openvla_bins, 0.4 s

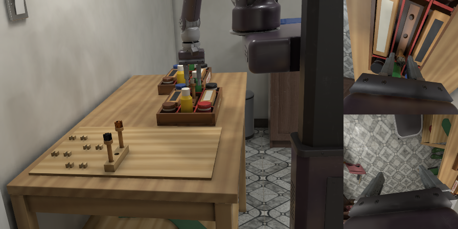R 584 -340 1214, 8 94 33, -99 4 11, 94. L 81 -123 1489, 8 95 32, -99 4 11, 34. Base. Camera 480, -8 -94 -33

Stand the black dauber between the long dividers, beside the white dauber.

128 128 128 128 128 128 255 127 121 126 128 128 128 93 128 128 128
